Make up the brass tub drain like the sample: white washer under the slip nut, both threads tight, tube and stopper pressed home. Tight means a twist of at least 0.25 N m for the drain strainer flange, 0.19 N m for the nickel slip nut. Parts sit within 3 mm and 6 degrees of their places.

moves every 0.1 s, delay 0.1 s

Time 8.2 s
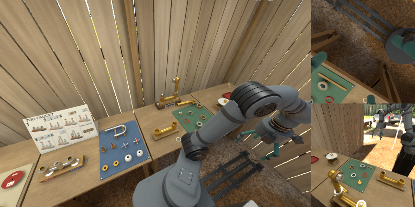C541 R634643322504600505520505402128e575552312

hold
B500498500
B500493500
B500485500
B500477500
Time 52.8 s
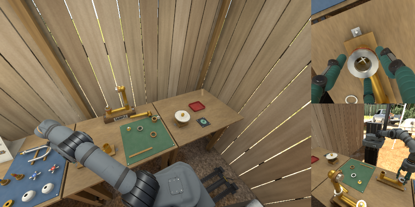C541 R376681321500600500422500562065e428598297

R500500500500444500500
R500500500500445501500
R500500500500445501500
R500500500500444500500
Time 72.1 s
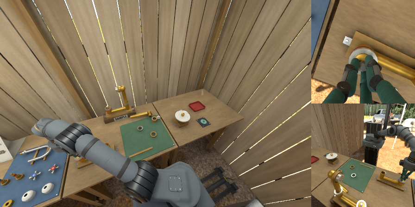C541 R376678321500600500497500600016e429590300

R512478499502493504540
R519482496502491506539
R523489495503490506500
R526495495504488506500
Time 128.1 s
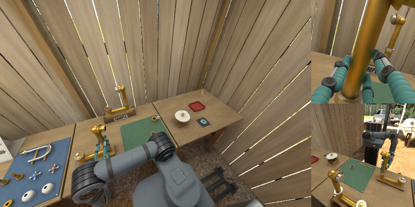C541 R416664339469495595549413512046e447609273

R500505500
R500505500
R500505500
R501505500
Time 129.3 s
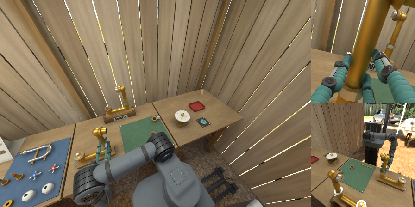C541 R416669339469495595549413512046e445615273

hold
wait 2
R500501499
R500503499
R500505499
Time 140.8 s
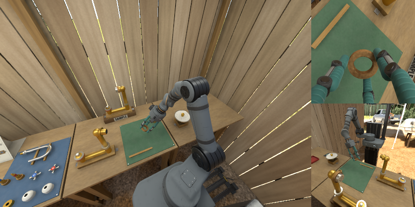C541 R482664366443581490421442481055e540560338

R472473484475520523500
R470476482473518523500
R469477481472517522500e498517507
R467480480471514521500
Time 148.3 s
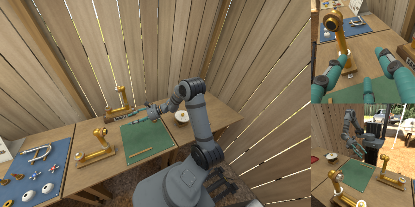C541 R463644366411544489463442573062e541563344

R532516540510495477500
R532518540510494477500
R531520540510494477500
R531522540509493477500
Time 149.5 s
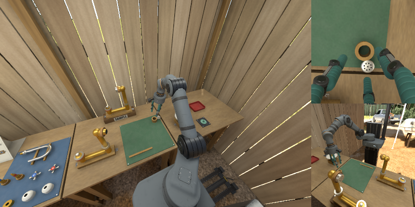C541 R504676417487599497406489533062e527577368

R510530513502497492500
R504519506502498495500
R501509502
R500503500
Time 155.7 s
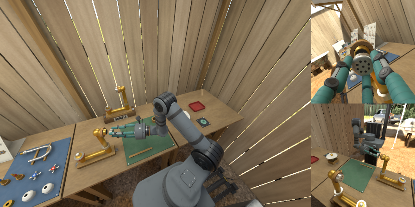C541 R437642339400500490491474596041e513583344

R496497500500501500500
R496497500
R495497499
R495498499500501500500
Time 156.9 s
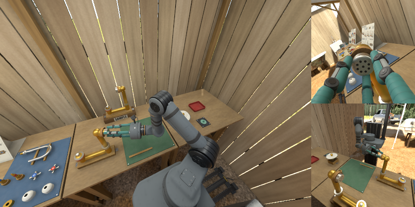C541 R431640338400502493492474596041e508580341

R495499499500500498500
R495499499
R495499500
R495500500
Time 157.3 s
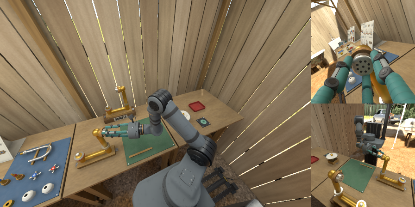C541 R429639338400505492491474596041e507577340

R495500500
R495500499
R494500499
R493501499
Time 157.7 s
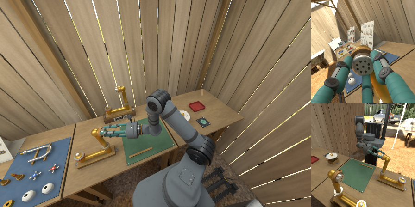C541 R427639338400505492491474596041e505577340

R491501499
R499501500
hold
hold
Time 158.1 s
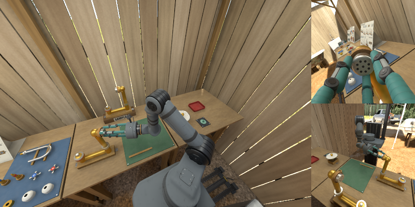C541 R426639338400505492491474596041e505577340

hold
hold
hold
R501501499
R503502500
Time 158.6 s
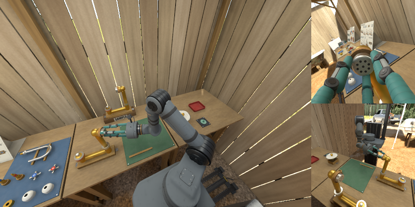C541 R427639338400505493492474596041e505577340

R503502500
R502501500500500500515
R500501500
hold
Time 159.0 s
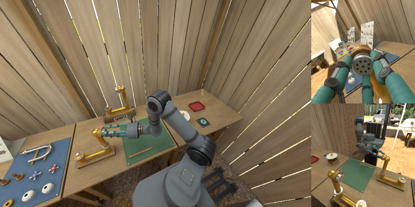C541 R428640338400504493492474596041e506578340

hold
hold
hold
R502500500
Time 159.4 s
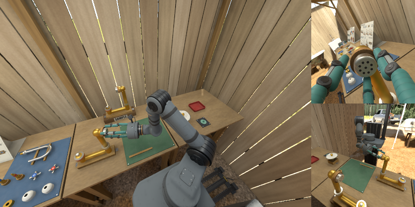C541 R428640338400505493492474596056e506578340

R510500500
R518498502503500499516
R518491506516498494500
R514484510529496489500e539459484
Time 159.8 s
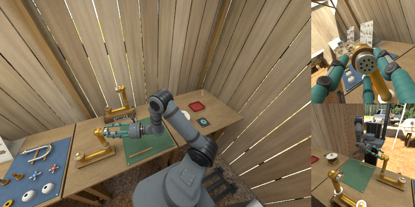C541 R432639338400505493492473596056e510577340

R506482511535494486500e540456475
R501482510538492485500
R498484509538490484500
R496486509537488484500
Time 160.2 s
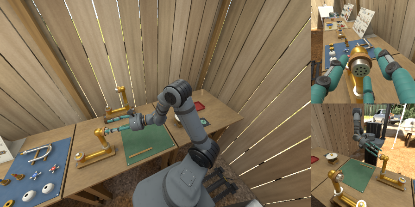C541 R435633343404527492475432569061e524560332

R495487507536485485500
R495488506535482485500
R494490506532482486500
R494492505528482487500
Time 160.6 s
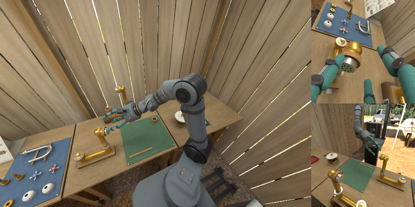C541 R434627346415552492447416515072e531551324

R494493504525482487500
R494493503524481487500
R493494502523478487500
R492494501523475486500
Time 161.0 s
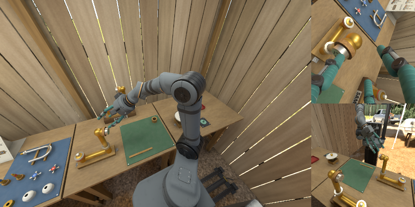C541 R431623349428569495436431465072e528549322

R490496500523472485500
R489496499523469484500
R488498496521467483500
R487500494519466483500
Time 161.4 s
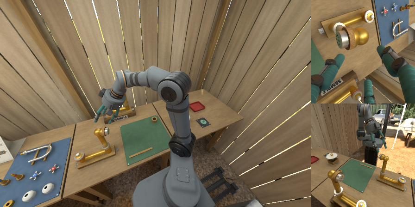C541 R426619349447585496450465421072e516549323

R487502491517464483500
R487504488514463483500
R487507486511463483500
R488510484509462482500
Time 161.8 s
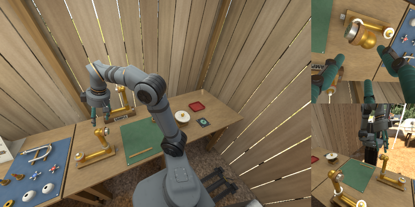C541 R420618347471596498496497400072e495553325

R490512482506465484500
R491513482504471486500
R495512486502480490500
R498510491500488494500
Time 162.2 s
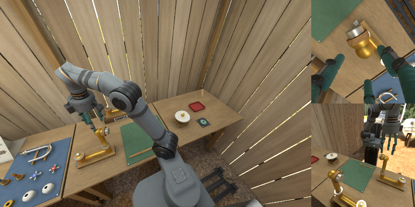C541 R416622340495600500546502411072e475559323

R501506496500494497500
hold
hold
hold
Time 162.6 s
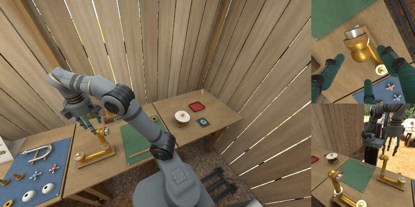C541 R415625338500600500556500417072e470561321

R501511502499495500500
R502521505499490500500
R502524504500492500500
R501521502e504506503
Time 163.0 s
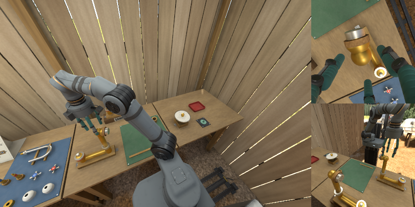C541 R415630339500600499562499422072e471561322

R500514499
R500507500
R500503500
R500501500
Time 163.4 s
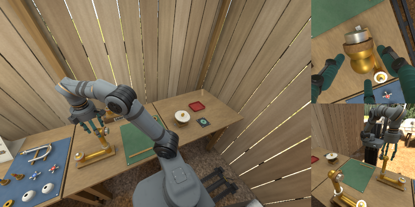C541 R416636339500600500564500423072e472563323

hold
R500499500500500500460
R500500500500500500460
R500500500500500500460
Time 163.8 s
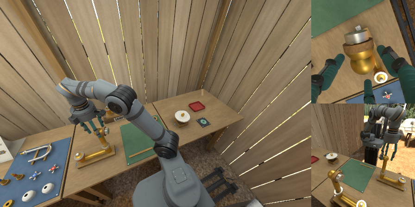C541 R416636339500600500564500423070e472563323

R500500500
hold
hold
hold
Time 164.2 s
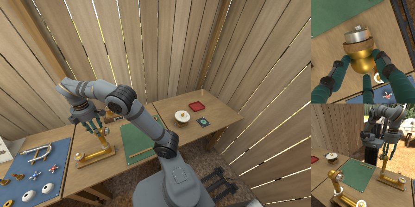C541 R416636339500600500564500423049e472563323

hold
hold
hold
R500500500500508500500
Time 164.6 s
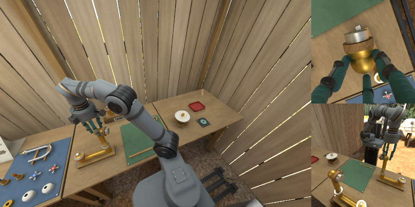C541 R416636339500600500564500423049e472563323

R500500500500517500500
R500500501500529500500
R500500501500539500500
R500500501500544500500
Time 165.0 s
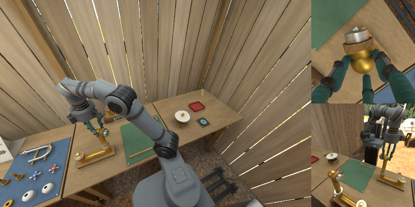C541 R416636339500600500535500406048e472563323

R500500501500545500500
R500500501500545500500
R500500501500545499500
R500500501500545499500
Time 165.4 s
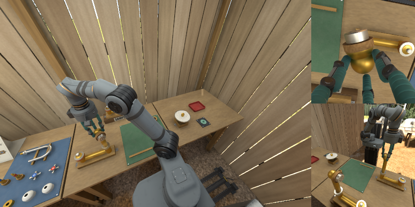C541 R415636339500600499467499406048e472562324

R500500500500545499500e501504501
R501500500501545499500
R502500500500545500500
R501500500500545500500
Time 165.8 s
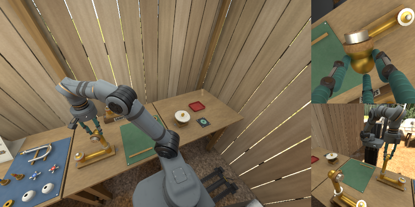C541 R415636339500600500414500449048e472563324

R501500499500545499500
R500501499499545499500
R500501499499544499500
R501500498499540499500
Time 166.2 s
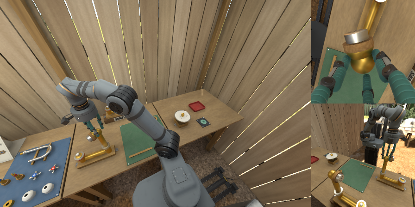C541 R416636339500600500401500516048e472563324

R501500498500535500500
R500500499500524500500
R500500499499514500500
R500500500499507500500
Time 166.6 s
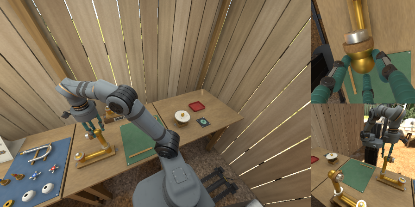C541 R416636339500600500418500557048e472563323

hold
hold
R500501499
R500503499
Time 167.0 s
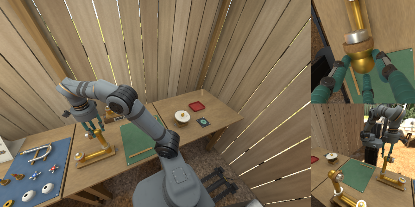C541 R416636339499600500421500561048e473563323

R500505500
R500507500
R500510500500500499500
R500512500
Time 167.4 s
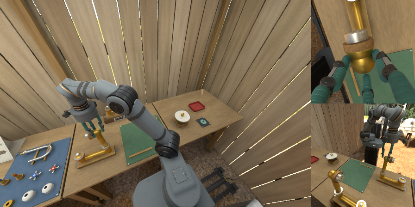C541 R415636339498600500420499561048e472563324

R501513501
R501516500
R498501501500500500500
R500501501500500498500
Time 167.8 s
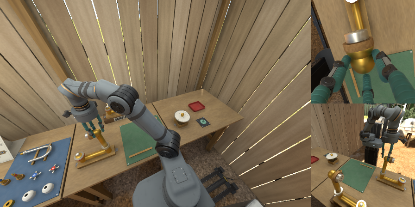C541 R415636339497600499421498561048e473563324

hold
hold
hold
hold
R502499499500500498500
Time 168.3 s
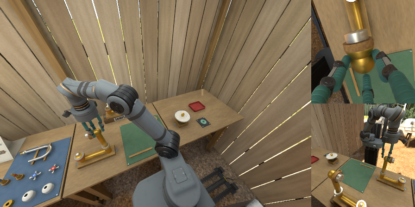C541 R415636339498600500420499561048e473563323

R503497498
R503496498
hold
hold
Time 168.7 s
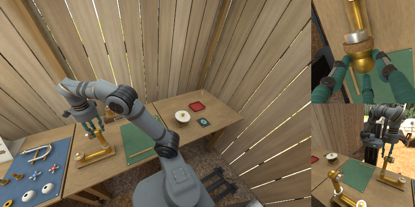C541 R416636339500600500420500561048e473562323

hold
hold
R502499499500500500500
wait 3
R501500500
hold
